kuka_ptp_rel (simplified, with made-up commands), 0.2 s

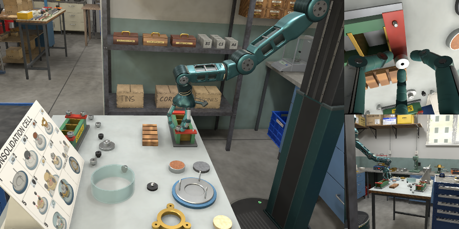R joints 7 42 43 -20 -104 -48, 576 -74 933, 17 13 -98, 75 62 22, 36, tips 0 -26 152, 23 13 153, -23 13 153. Torso joints 824. Base. Camera 1035 1017 1538, -33 -85 -42, -94 33 7

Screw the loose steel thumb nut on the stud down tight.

PTP_REL {A1 -0.44, A2 -2.48, A3 4.90, A4 -5.22, A5 8.27, A6 -23.86}
GRIP(35.6)
